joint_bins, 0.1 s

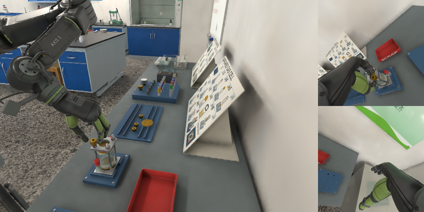R joints 117 37 -77 95 82 -98 56, 502 -149 423, 0 0 -100, 100 0 0, 96, tips 15 -12 123, 21 106 124, 4 106 125, -13 107 122, -28 104 102. L joints 115 45 -126 128 54 -85 112, 444 231 141, 2 13 -99, -90 -43 -7, 25, tips 15 -27 124, 24 -67 125, 7 -67 125, -10 -40 66, -21 -39 59. Torso joints 452. Base. Camera 787 -55 467, -38 79 -48, 90 44 1

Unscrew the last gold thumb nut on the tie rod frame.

128 128 128 128 128 128 128 255 128 128 128 128 128 128 128 128 128 128 128 128 128 128 128 130 149 125 130 119 163 82 66 128 128 128 128 128 128 128 128 128 128 128 128 128 128 128 128 128 128 128
